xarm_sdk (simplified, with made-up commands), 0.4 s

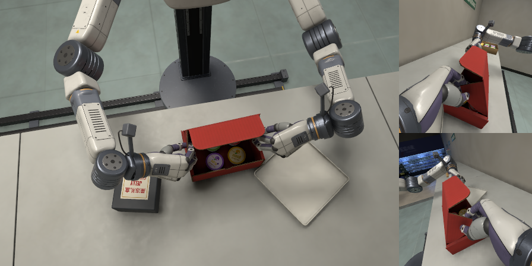R 617 -131 144, -58 46 -67, 58 81 6, 0, tips 14 39 123, 22 51 124, 2 54 127, -13 52 122, -27 50 110. L 611 66 143, -50 -55 -67, -63 76 -14, 0, tips 10 -40 123, 22 -51 124, 2 -56 128, -10 -43 56, -22 -42 51. Base. Camera 873 -140 883, -36 6 -93, 18 98 -1
right.set_servo_cartesian([617.1, -131.4, 143.6, 175.0, -47.8, 148.3])
right.set_gripper_position(0)
right.move_thumb(14.2, 39.0, 123.2)
right.move_index(21.6, 50.7, 124.1)
right.move_middle(2.3, 54.4, 127.2)
right.move_ring(-12.7, 52.4, 122.0)
right.move_little(-27.0, 49.8, 109.6)
left.set_servo_cartesian([611.3, 66.1, 142.5, -168.0, -46.9, -149.0])
left.set_gripper_position(0)
left.move_thumb(10.0, -39.7, 123.1)
left.move_index(22.1, -50.6, 123.6)
left.move_middle(2.3, -56.0, 127.8)
left.move_ring(-10.5, -43.2, 55.5)
left.move_little(-22.1, -42.0, 50.5)
base.move(0.0, 0.0, 0.0)

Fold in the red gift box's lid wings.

right.set_servo_cartesian([607.9, -113.6, 151.5, 175.7, -44.4, 156.7])
right.move_thumb(18.5, 65.7, 111.4)
right.move_index(19.5, 41.6, 119.8)
right.move_middle(4.9, 42.7, 120.9)
right.move_ring(-11.8, 47.8, 119.8)
left.set_servo_cartesian([602.6, 65.1, 148.8, -168.6, -43.7, -148.9])
left.move_thumb(17.6, -66.7, 111.2)
left.move_index(20.6, -41.5, 119.9)
left.move_middle(5.3, -37.6, 116.8)
left.move_ring(-10.3, -42.7, 55.8)
left.move_little(-21.5, -41.5, 51.4)
